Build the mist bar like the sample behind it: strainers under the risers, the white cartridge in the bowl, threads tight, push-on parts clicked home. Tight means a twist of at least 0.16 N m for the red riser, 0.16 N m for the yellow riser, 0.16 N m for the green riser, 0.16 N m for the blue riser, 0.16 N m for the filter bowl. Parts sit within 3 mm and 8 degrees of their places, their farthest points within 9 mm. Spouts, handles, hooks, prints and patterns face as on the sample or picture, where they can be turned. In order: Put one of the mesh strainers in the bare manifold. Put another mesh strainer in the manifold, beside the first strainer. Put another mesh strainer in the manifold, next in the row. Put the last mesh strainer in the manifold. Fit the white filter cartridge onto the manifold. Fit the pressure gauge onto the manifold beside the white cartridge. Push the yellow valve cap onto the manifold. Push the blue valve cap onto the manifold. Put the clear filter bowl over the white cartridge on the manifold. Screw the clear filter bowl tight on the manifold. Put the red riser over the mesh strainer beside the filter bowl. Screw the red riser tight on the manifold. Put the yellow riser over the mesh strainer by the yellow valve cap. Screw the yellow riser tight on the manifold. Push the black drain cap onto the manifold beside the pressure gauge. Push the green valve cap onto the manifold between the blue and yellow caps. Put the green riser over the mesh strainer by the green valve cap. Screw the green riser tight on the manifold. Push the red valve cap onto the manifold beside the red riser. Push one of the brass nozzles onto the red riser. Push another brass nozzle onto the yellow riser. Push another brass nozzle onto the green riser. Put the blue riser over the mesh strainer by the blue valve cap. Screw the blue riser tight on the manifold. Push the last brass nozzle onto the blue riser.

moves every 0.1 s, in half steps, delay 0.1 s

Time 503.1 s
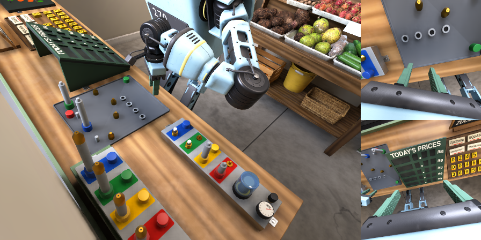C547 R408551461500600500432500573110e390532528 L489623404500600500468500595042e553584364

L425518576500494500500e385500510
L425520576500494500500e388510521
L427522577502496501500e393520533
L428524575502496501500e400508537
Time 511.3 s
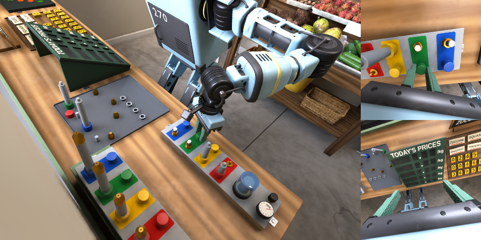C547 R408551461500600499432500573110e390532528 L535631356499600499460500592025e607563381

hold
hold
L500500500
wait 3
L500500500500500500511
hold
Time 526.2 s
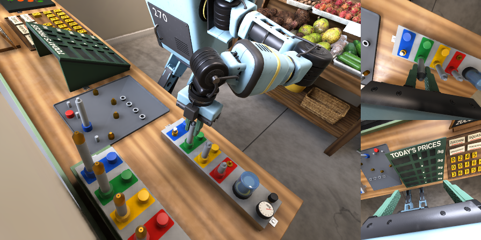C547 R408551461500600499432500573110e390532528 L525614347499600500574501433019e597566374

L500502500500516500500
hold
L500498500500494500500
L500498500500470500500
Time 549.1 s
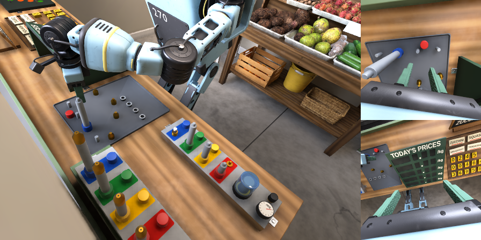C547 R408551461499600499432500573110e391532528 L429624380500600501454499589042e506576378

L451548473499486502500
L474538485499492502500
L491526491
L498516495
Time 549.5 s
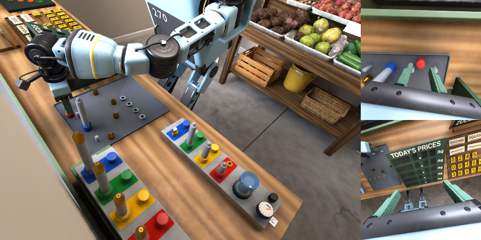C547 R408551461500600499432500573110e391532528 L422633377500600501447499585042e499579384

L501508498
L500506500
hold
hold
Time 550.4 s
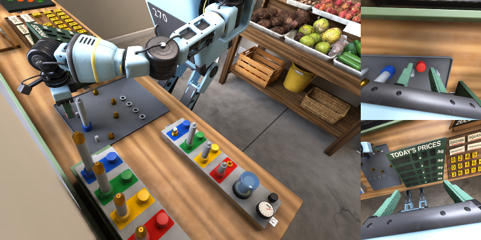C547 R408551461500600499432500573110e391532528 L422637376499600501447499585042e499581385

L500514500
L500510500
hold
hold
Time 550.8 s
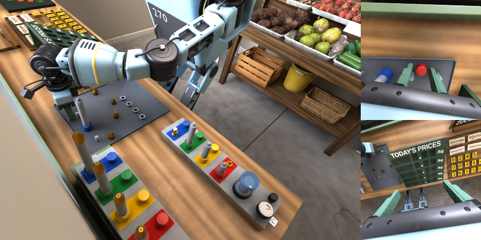C547 R408551461500600499432500573110e390532528 L422640376499600501447499585042e499582385

L498500499500500500474
hold
hold
hold
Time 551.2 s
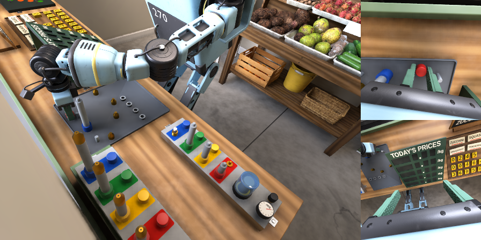C547 R408551461500600499432500573110e391532528 L422640376499600501447499585025e498582385

hold
hold
L502488501
L502470501
L500444500
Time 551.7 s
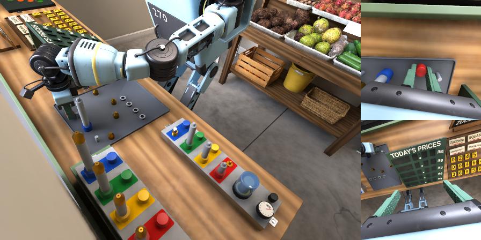C547 R408551461500600499432500573110e390532528 L422637376499600501447499585025e499581385

L503422499e502456487
L509406500
L516404499
L529428501
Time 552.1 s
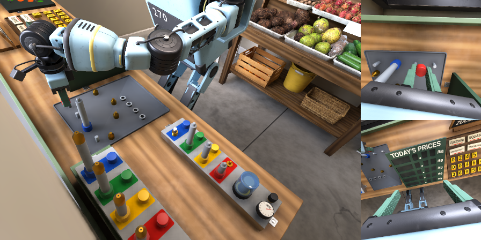C547 R408551461500600499432500573110e391532528 L424619376499600501447499585025e501572381

L545454500
L570476500
L591482497
L604484495e594502449
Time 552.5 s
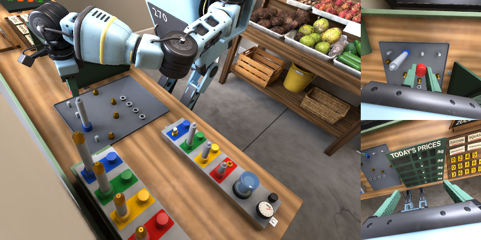C547 R408552461500600499432500573110e390532528 L438611376499600500447499585025e514572372

L607484494
L607484489
L606484487e601480469
L605484484e602472476
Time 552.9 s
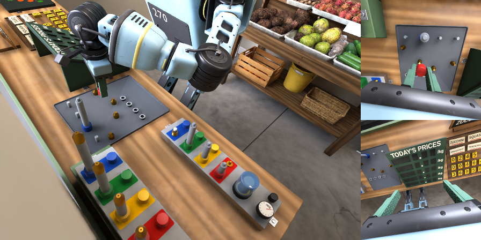C547 R408551461500600499432500573110e390532528 L460608374499600500447499585025e535570364

L604482481e605482484
L604482477e598490492
L603484474e602492498
L601484473
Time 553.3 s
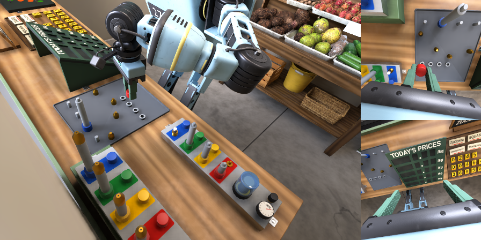C547 R408552461500600499432500573110e390532528 L480604370499600500447499585025e552567362

L600484471
L601484466
L600486463
L599488461
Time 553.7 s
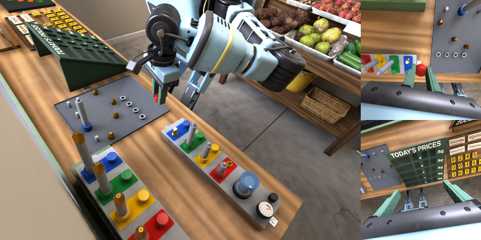C547 R408551461500600499432500573110e390532528 L504601363499600500447499585025e579565366

L597490460
L595494454
L594500452
L594506449
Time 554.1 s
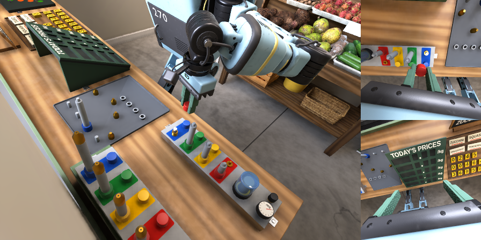C547 R408551461500600499432500573110e390532528 L525599353499600500447499585025e597563374

L592510448
L588520446
L585530445
L579544446
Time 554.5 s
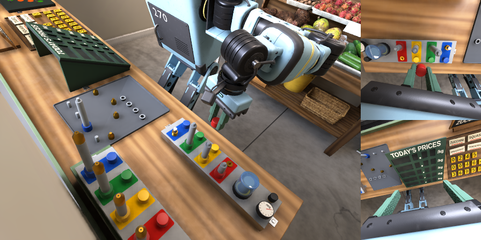C547 R408551461500600499432500573110e390532528 L544603342499600500447499585025e609561383

L570558451
L553576462
L537584472
L522572484
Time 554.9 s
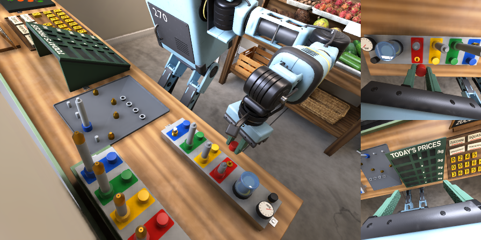C547 R408551461500600499432500573110e390532528 L556619333499600500447499585025e612560386

L508550493
L500530500
L497516501
L500508500
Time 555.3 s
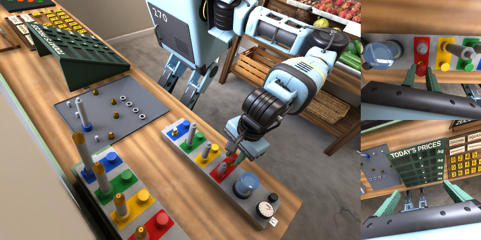C547 R408551461500600499432500573110e391532528 L557626332499600500447499585025e612560386

L500504500
L500502500
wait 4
L501502503
L501506503
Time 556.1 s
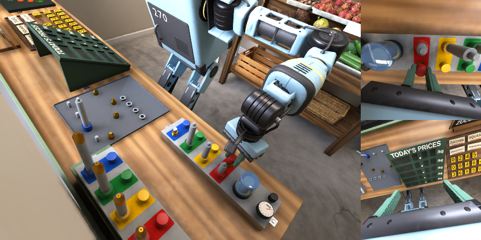C547 R408551461500600499432500573110e390532528 L557627332499600500447499585025e612560386

L502510501
L500510500
L500512500
L500512500
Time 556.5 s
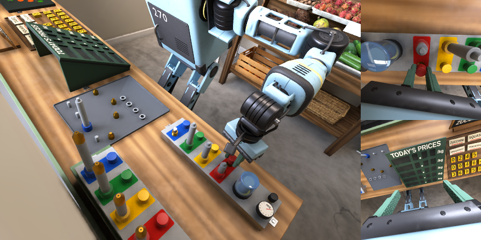C547 R408551461500600499432500573110e390532528 L557629332499600500447499585025e612560385

L500514500
L500518500
L500522500
L500524500
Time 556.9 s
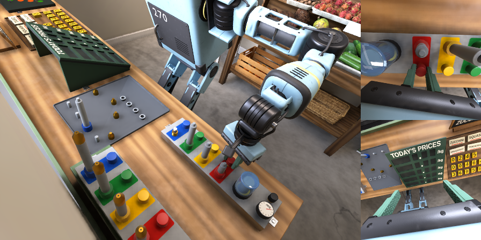C547 R408551461500600499432500573110e391532528 L557632332499600500447499585025e611561385

L502526501
L502530501
hold
hold
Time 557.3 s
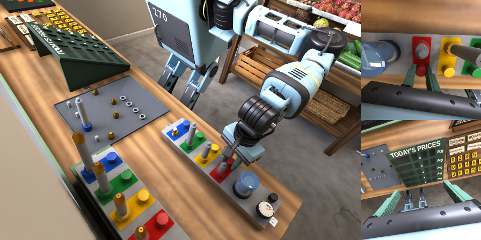C547 R408551462500600499432500573110e390532528 L557632332498600499447500585025e611561385

hold
L502520501
L502510501
L502504501
L502498501
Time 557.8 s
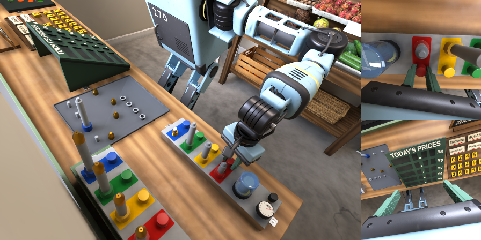C547 R408552461500600499432500573110e390532528 L557633332498600499447500585025e611561385

L502496501
hold
hold
L500500500500500500500
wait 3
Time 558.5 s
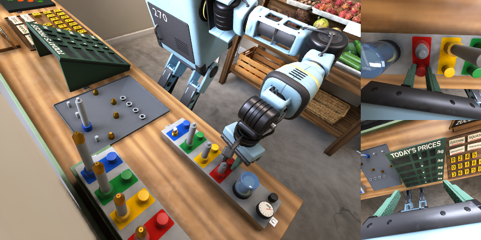C547 R408551461500600499432500573110e391532528 L557633332498600499447500585025e611561385

L500500500500500500511
hold
hold
hold
hold
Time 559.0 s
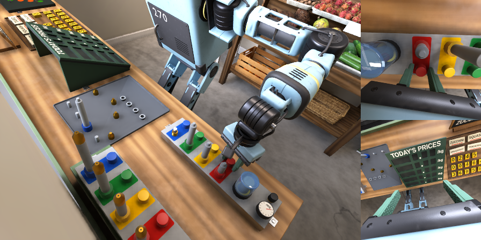C547 R408551461500600499432500573110e391532528 L557633332498600499447500585036e612561385

hold
L502486501501500498500
L500468504
L493448519
L484440539
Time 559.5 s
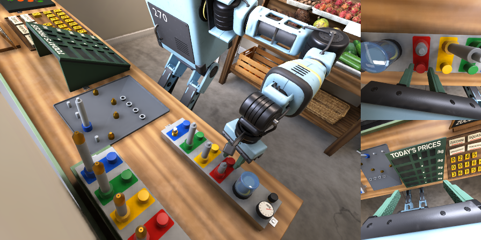C547 R408551461500600499432500573110e390532528 L556626334499600500447500585036e613560386

L471450566
L457468584
L442486587
L432498584
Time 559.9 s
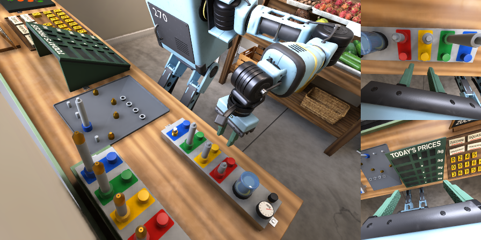C547 R408551461500600499432500573110e391532528 L548618350499600499447500585036e615558389

L421506574
L412510563
L404512552
L400512541
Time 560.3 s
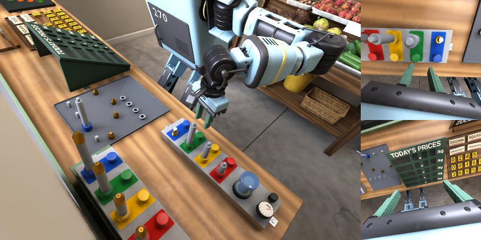C547 R408551461500600499432500573110e391532528 L532620363500600500447500585036e609561383

L396514532e408544442
L393514524e399538446
L393512519
L392512517
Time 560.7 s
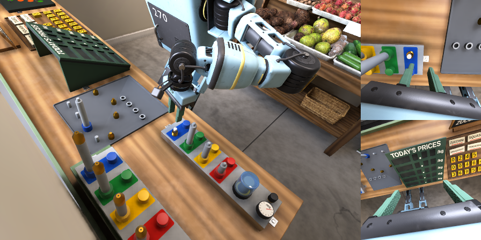C547 R408551461499600499432500573110e390532528 L507623370500600500447500585036e584572368

L392512514
L393514512
L393514515
L394514518
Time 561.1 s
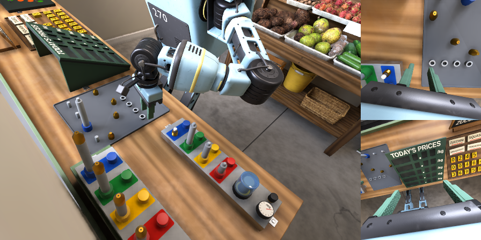C547 R408551461499600499432500573110e391532528 L484626373500600500447500585036e560579363

L396516523
L403518527e403512509
L425518524e425506511
L452516518
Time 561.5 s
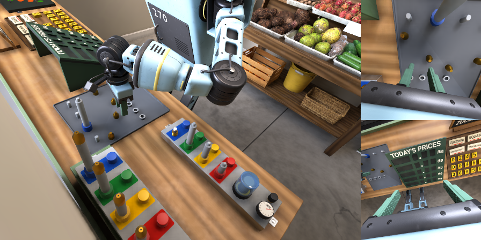C547 R408552461500600499432500573110e390532528 L464629378500600501447500585036e539582365

L479514510
L494512504
L500508500
L500506500
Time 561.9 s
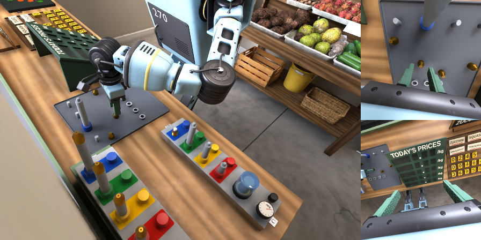C547 R408551461500600499432500573110e391532528 L461632379500600500447500585036e537583366

hold
L500502500
hold
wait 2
L501512498
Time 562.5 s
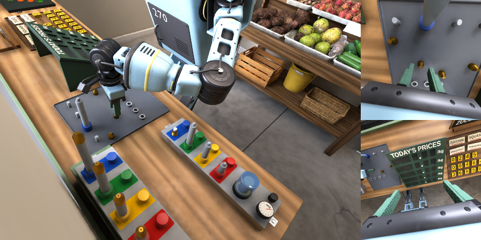C547 R408551461500600499432500573110e390532528 L461632379500600500447499585036e537584366

L503524499
L503530499
L500528500
L500522500
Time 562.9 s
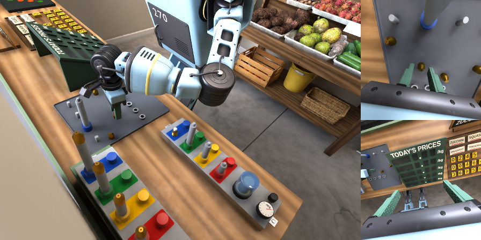C547 R408551461500600499432500573110e390532528 L461637379500600500447499585036e537585366

L500512500
L500506500
hold
hold
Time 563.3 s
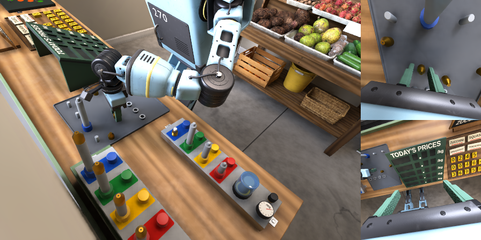C547 R408551461500600499432500573110e391532528 L461640379500600500447499585036e537587367

L500500500500500500475
hold
hold
hold
